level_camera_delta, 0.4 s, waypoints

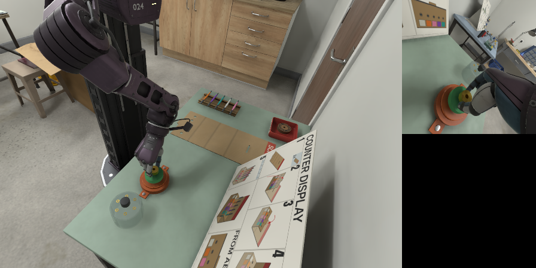R -87 533 377, 0 100 0, -37 0 -93, 15, tips 14 20 105, 13 57 106, 5 38 53, -9 36 47, -18 35 43. Base. Camera 598, 7 70 71, 99 -10 0

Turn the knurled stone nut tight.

R501500501501395500507t499495500i501507500m500498507r501497504l500498504 B500500500
